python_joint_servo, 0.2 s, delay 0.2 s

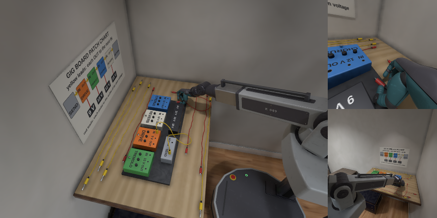R joints 27 70 104 8 -27 27, 684 -275 32, 33 26 -91, 63 -78 0, 10, tips 17 28 104, 18 70 105, 6 36 87, -9 32 78, -18 32 70. Torso joints 695. Base. Camera 468 597 902, 24 -65 -72, -94 -34 -1
arm.servo_j([0.472, 1.226, 0.104, 0.133, -0.473, 0.475])
arm.gripper.move(0.010)
arm.move_thumb(0.017, 0.028, 0.104)
arm.move_index(0.018, 0.070, 0.105)
arm.move_middle(0.006, 0.036, 0.087)
arm.move_ring(-0.009, 0.032, 0.078)
arm.move_little(-0.018, 0.032, 0.070)
torso.move(0.695)
base.move(0.000, 0.000, 0.000)

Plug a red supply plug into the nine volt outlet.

arm.servo_j([0.473, 1.204, 0.109, 0.144, -0.452, 0.461])
arm.move_thumb(0.017, 0.027, 0.104)
arm.move_middle(0.006, 0.036, 0.086)
arm.move_ring(-0.008, 0.031, 0.077)
arm.move_little(-0.017, 0.032, 0.070)
